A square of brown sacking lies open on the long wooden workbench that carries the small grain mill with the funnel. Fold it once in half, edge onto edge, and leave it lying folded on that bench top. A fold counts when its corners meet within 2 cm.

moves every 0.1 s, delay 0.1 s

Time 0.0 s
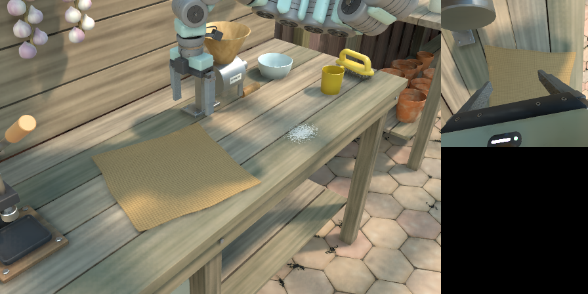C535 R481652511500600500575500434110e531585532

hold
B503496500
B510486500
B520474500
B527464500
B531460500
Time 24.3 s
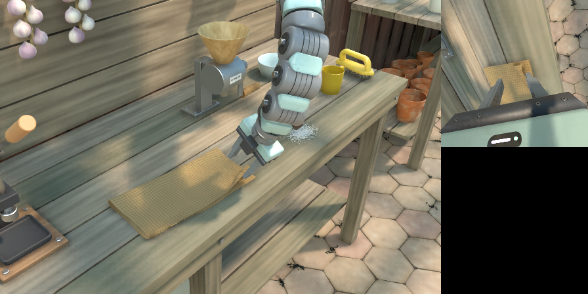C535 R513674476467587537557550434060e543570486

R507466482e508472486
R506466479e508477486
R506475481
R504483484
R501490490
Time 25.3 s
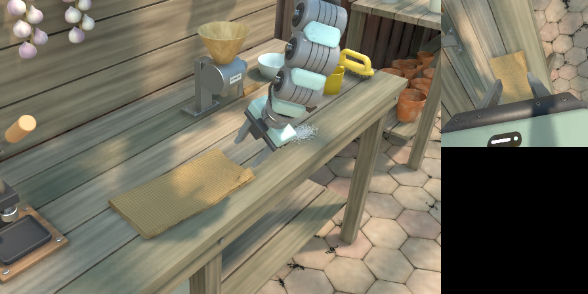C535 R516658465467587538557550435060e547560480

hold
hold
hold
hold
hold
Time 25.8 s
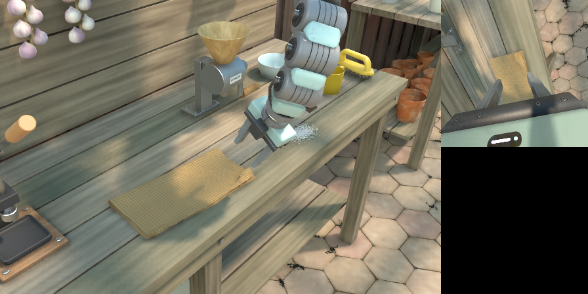C535 R516658465467587538557550435060e547560480

done
